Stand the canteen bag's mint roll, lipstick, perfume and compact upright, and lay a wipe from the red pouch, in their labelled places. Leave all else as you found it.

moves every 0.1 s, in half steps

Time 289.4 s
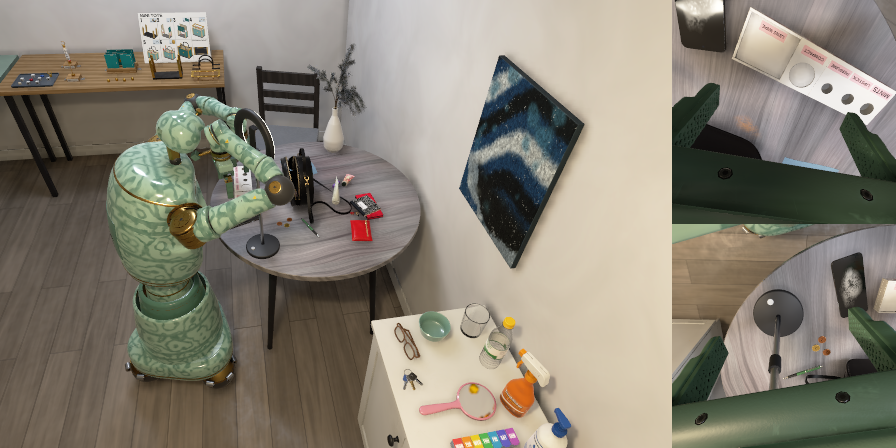C541 R414745572499600500458499591110e466709526 L413776652501600500457501590110e359733699

R499498498
R503486473503494501500 L507482495499490498500
R509468437506486504500 L520456491499476496500
R512458410508480505500 L529438485499468496500
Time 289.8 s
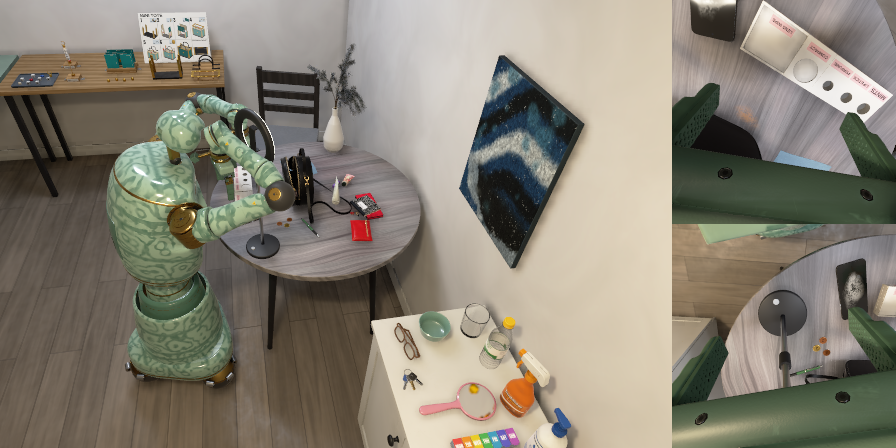C541 R416740563497600503452496587110e467709518 L416770651503600499447502585110e361731698

R513456406506480506500 L531436487498466494500
R512462415505484509500 L530438489498466494500
R509472424506492511500 L528438490498466494500
R510484433505498515500 L532438488499466496500
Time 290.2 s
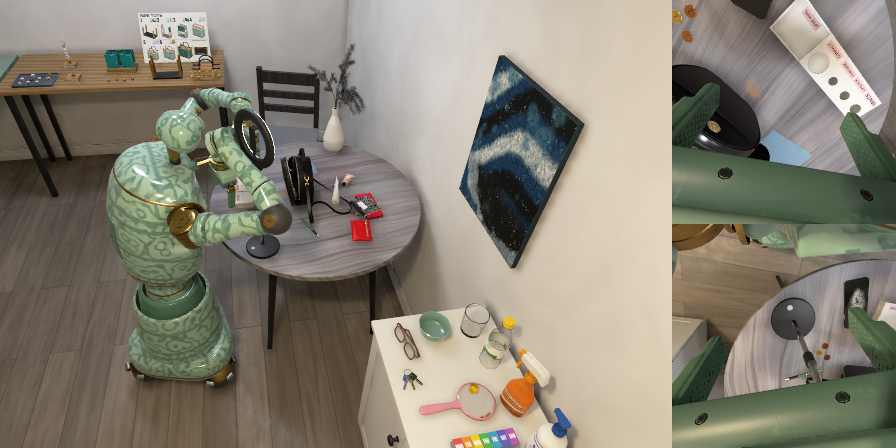C541 R418733545490599509444487582110e467712496 L423756648507600499427506568110e367725695

R512492440504504518500 L534442488499466496500
R514498450504510522500 L538448486498466494500
R511502455504514524500 L541452485498466494500
R512508462504516524500 L545456484498466494500
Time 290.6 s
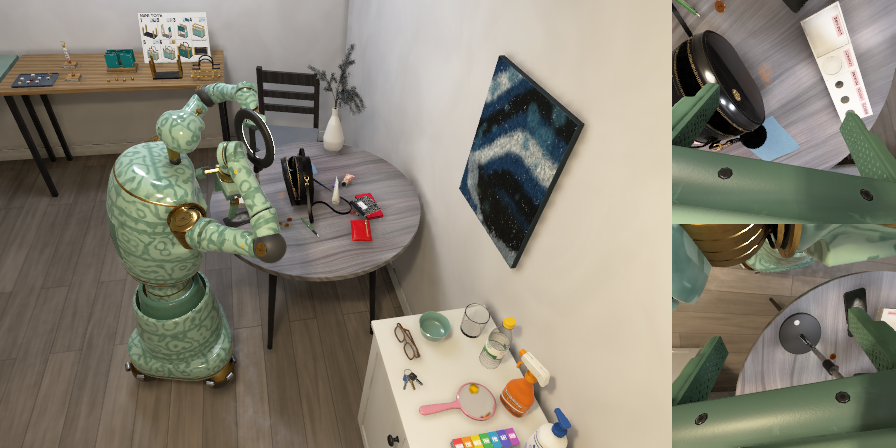C541 R421733534474595515454474585110e464723478 L432745645510599499412509546110e374718691

R511512466503520526500 L549460482500466494500
R512514468501522527500 L553466483500466494500
R512516470504522528500 L557472481498466494500
R513516472504522528500 L560476478498466494500
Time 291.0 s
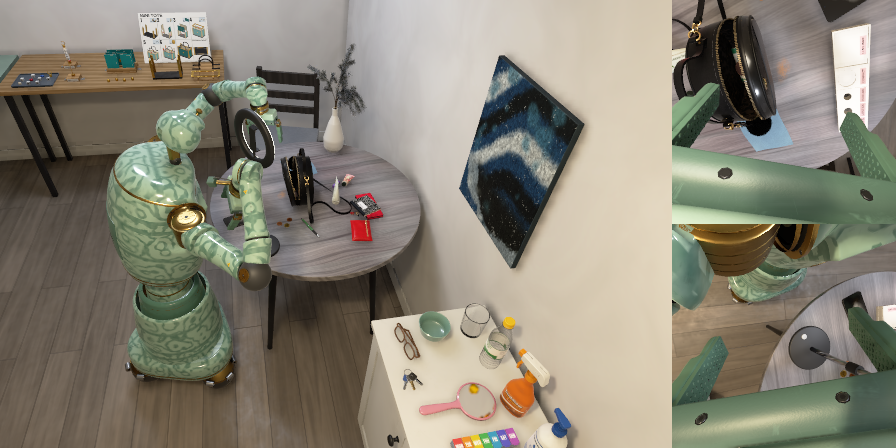C541 R424736527457587523476464590110e454734461 L444738641514599501403513521110e383713684

R512516470504524528500 L564478477500466494500
R513516472503524526500 L568484477500466494500
R513516472503522526500 L570488477498466494500
R514516474502522529500 L572490476497466492500
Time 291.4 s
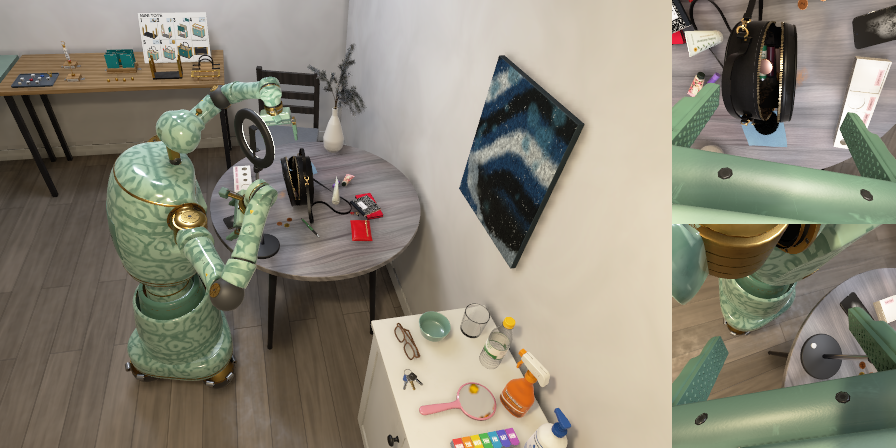C541 R427740522446577533497459591110e437737447 L457735636516599503401516498110e394710673

R514514474502524529500 L574490475499466492500e554502442
R516514473503524526500 L574492475500466494500e551498435
R516516473503524526500 L571492474498466494500e543494431
R516514473504522528500 L553492481500476494500e531496446
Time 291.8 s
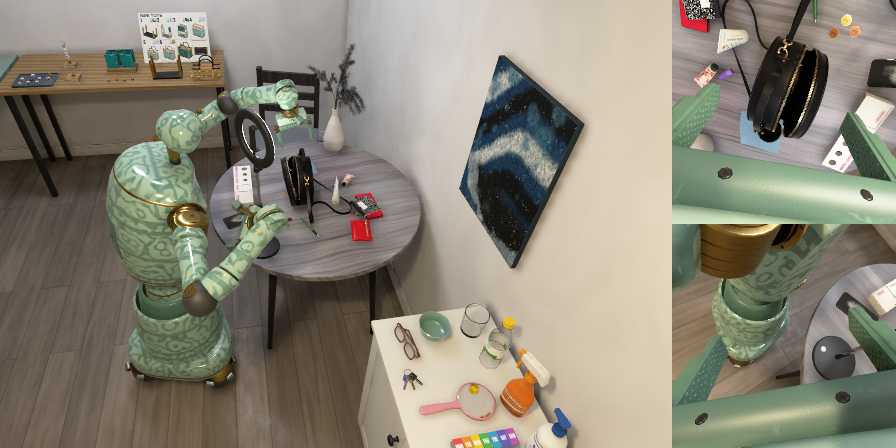C541 R431744515437561547526459588110e421735439 L475732629519598506407520470110e405708659

R516514473504522528500 L523498494501490496500
R518514474503524526500 L504500501
R518514474503524526500e466496493
R518514472504522528500
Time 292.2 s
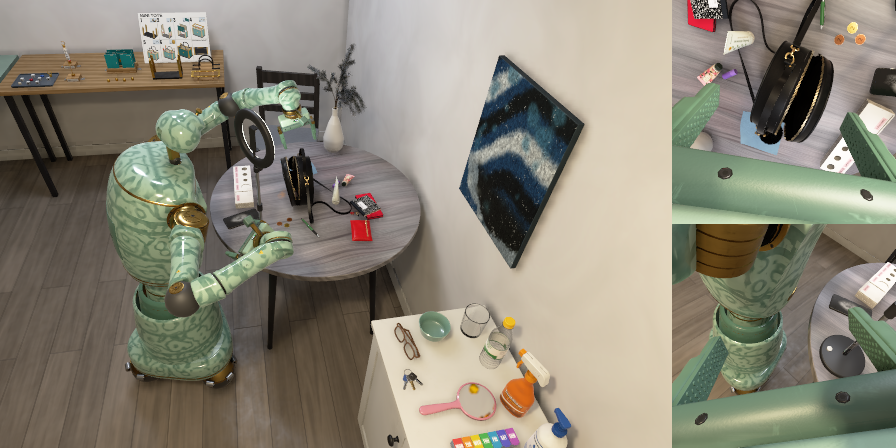C541 R435747509435546561549465580110e411732437 L476732629520598507408521468110e407709656

R519514472504522528500 L500498500500500500500
R514510480501516521500
hold
hold
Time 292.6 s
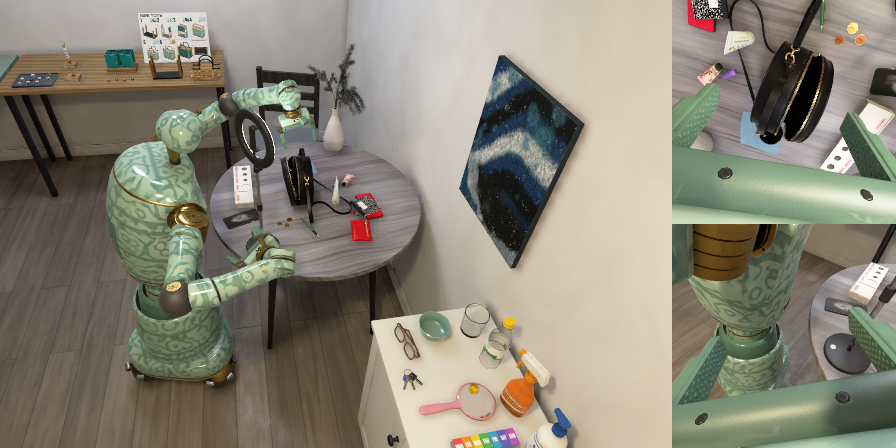C541 R437749505436537567561470574110e408731437 L477732629520598507408521468110e407709656

R498500501
hold
hold
L497498499
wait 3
B500504498
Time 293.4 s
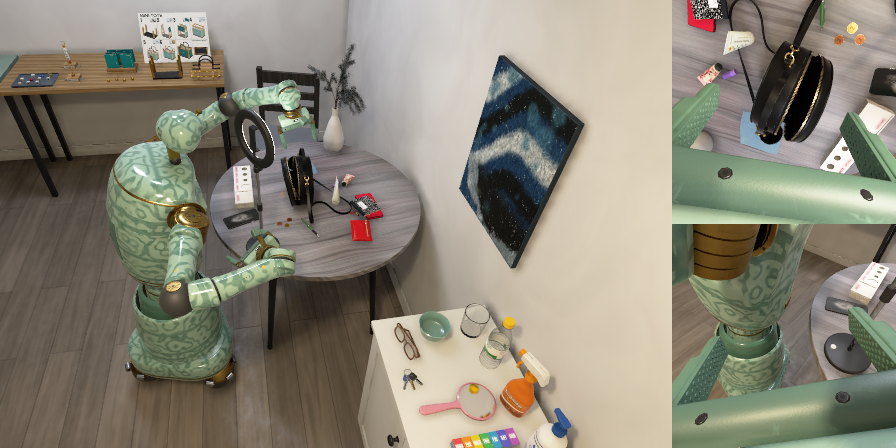C541 R437749505436537567560470574110e408731437 L476732629520598507408521468110e407708656

B499514494
B497527489
L496498506 B496538484
B495548480
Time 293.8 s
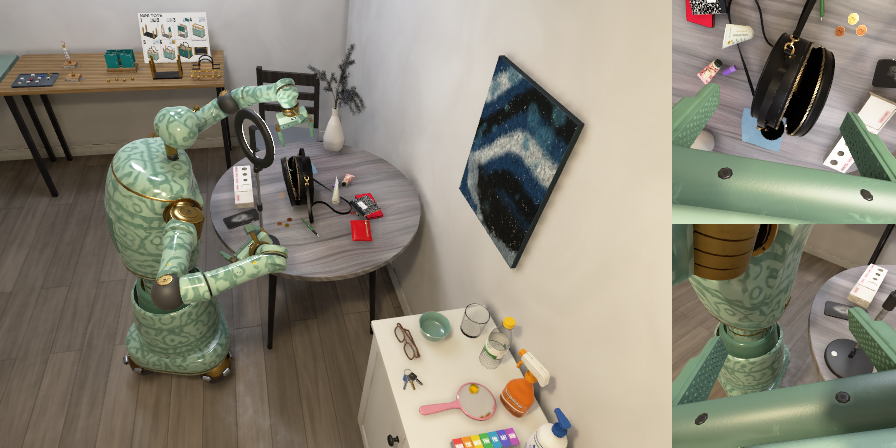C541 R430749511438537569562470572110e398731444 L473732634520598506407521471110e404708663

B495554478
B495557476
B495557476
B495553478
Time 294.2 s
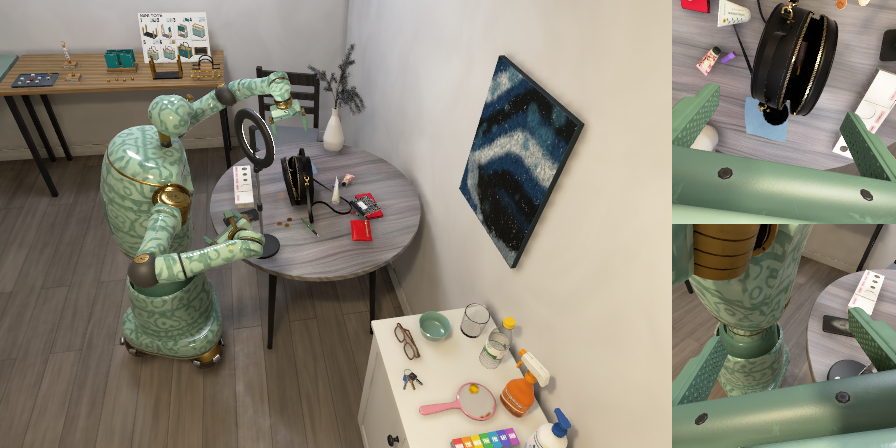C541 R414749527443537573567470568110e378731462 L466732646520598505405521477110e399708680

B496545482
R501500497 B497535486
B498523490
B499510495
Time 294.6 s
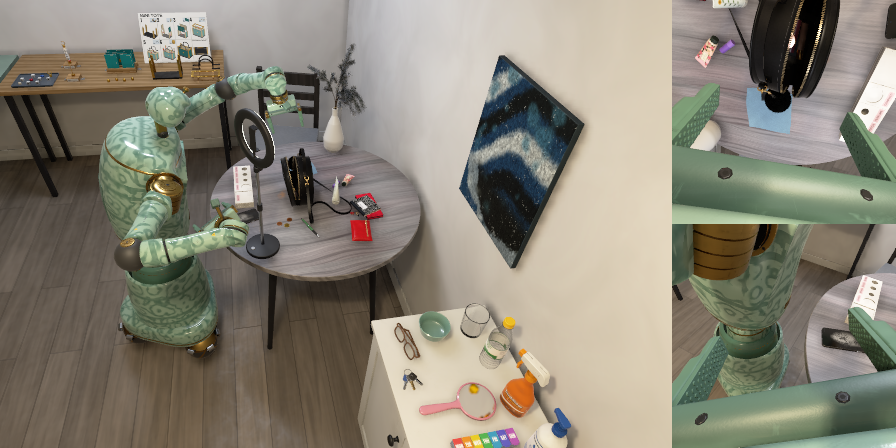C541 R405749538446537576571471564110e366731474 L462732655521598504404521482110e397708691

hold
hold
hold
hold
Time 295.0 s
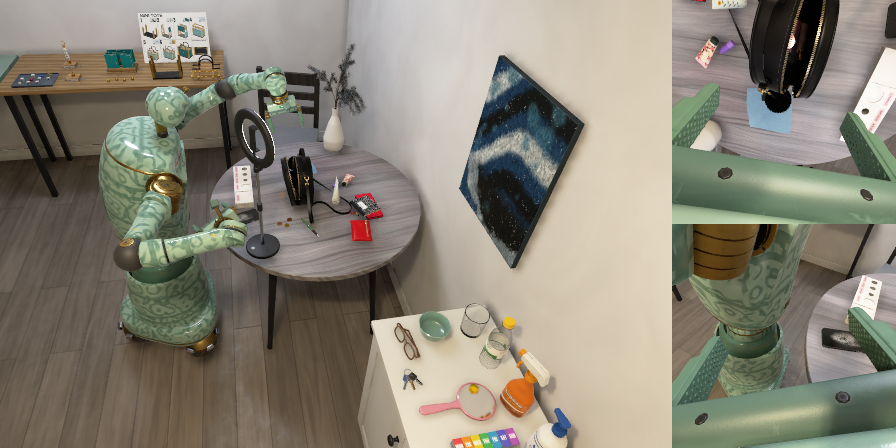C541 R405749537446537576571470564110e365731474 L462732654520598504404521482110e397708691

hold
hold
hold
Le494488500
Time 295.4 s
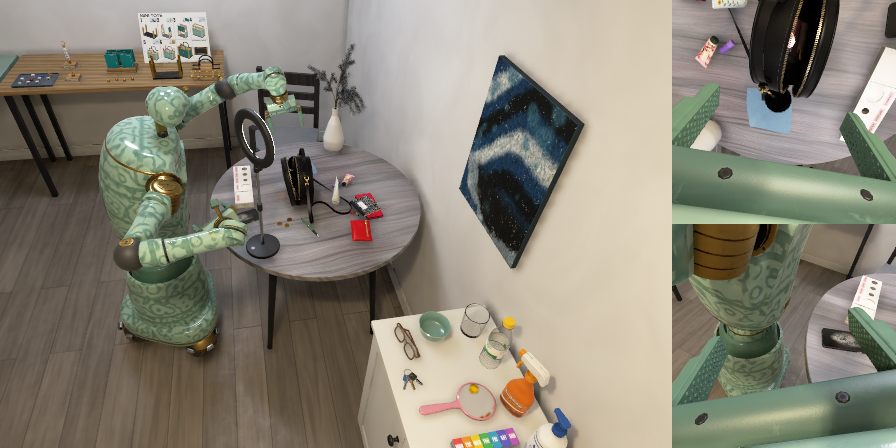C541 R405749537446537576571470564110e365731474 L462732654520598504404521482110e397708691

Le485476501
Le486470497
Le485470495
Le483468493
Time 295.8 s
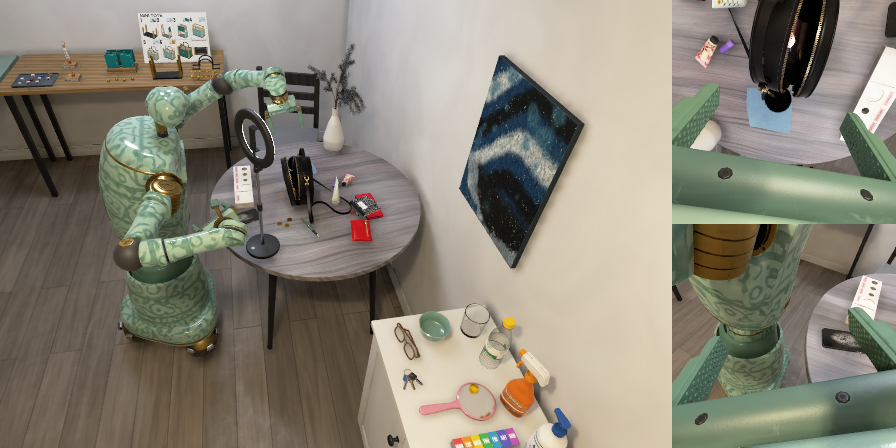C541 R405749537446537576571470564110e365731474 L462732654520598504404521482110e394703691

L498496501e482468492
Le488482496
hold
hold
